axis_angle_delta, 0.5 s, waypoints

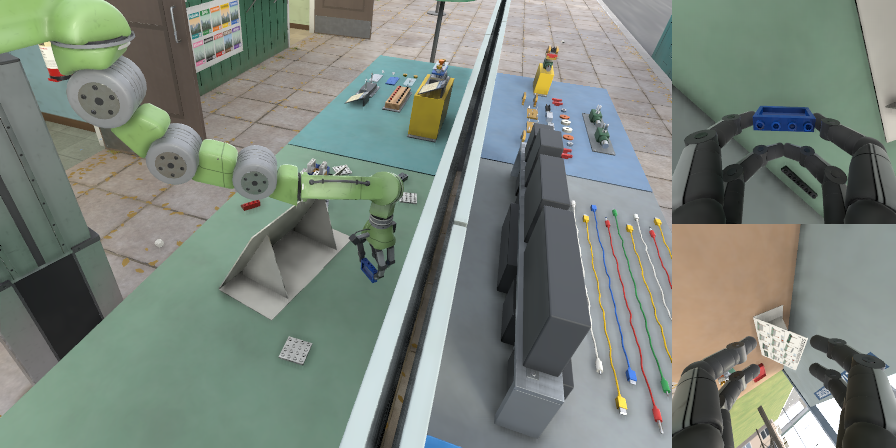R 566 -497 396, 63 -39 -67, 77 29 56, 59, tips 18 -38 147, 18 37 146, -18 38 146, -18 -38 147. L 505 576 92, 0 0 -100, -91 42 0, 56, tips 18 36 146, 18 -36 146, -18 -5 139, -18 5 139. Base. Camera 883 -191 880, -44 66 -61, 81 59 5

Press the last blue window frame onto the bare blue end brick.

right position: 0.0 0.0 0.0; gripper: 5.9; thumb: 0.0 0.0 -0.1; index: 0.0 0.0 0.0; middle: 0.0 0.0 0.0; ring: 0.0 0.0 0.0
left position: 0.0 0.1 3.5; rotation: -0.54 0.81 -0.22 0.1; gripper: 4.2; thumb: 0.1 -4.0 -1.5; index: 0.0 5.4 -2.5; middle: 0.0 2.1 -1.3; ring: 0.0 -2.0 -1.3
base: 0.0 0.0 0.0
